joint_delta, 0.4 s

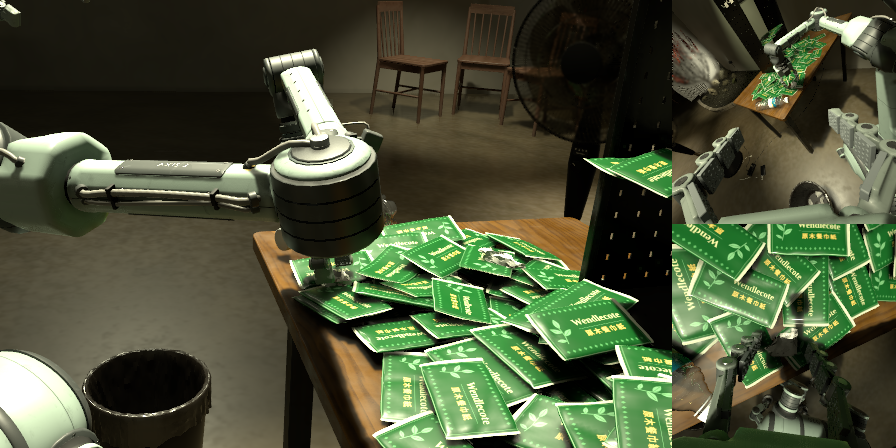R joints 143 82 -129 125 -90 110 116, 385 -431 795, -3 -31 -95, -98 -18 9, 67. L joints 74 45 -19 116 -58 84 -22, 399 71 1069, 4 -90 -44, -97 7 -24, 116. Torso joints 179. Camera -359 -824 1161, 83 44 -35, 48 -87 6

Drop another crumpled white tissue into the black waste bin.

R490512497504483492495500
